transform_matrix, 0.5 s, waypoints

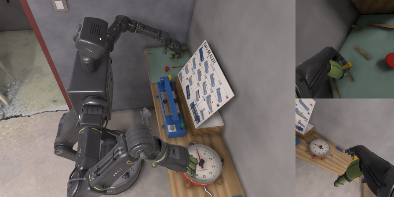R 343 -477 428, 0 0 -100, 100 0 0, 96, tips 15 -12 123, 21 106 124, 4 106 125, -13 107 122, -28 104 102. L 535 489 34, 6 25 -97, -98 20 -1, 4, tips 15 -32 124, 16 -58 125, 6 -44 65, -10 -41 58, -21 -41 52. Base. Camera 233 -730 1095, 5 62 -79, 100 -5 3
right matrix: -0.002 1.000 0.000 0.343 1.000 0.002 -0.002 -0.477 -0.002 0.000 -1.000 0.428; gripper: 0.096; thumb: 0.015 -0.012 0.123; index: 0.021 0.106 0.124; middle: 0.004 0.106 0.125; ring: -0.013 0.107 0.122; little: -0.028 0.104 0.102
left matrix: -0.188 -0.981 0.056 0.535 -0.948 0.196 0.252 0.489 -0.258 -0.006 -0.966 0.034; gripper: 0.004; thumb: 0.015 -0.032 0.124; index: 0.016 -0.058 0.125; middle: 0.006 -0.044 0.065; ring: -0.010 -0.041 0.058; little: -0.021 -0.041 0.052
base: 0.000 0.000 0.000

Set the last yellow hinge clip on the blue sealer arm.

right matrix: -0.002 1.000 0.000 0.342 1.000 0.002 -0.001 -0.477 -0.001 0.000 -1.000 0.428
left matrix: -0.110 -0.993 0.036 0.499 -0.960 0.115 0.256 0.412 -0.258 -0.006 -0.966 0.076; gripper: 0.000; thumb: 0.017 -0.045 0.119; index: 0.018 -0.045 0.120; middle: 0.006 -0.045 0.063; ring: -0.011 -0.042 0.056; little: -0.022 -0.042 0.051
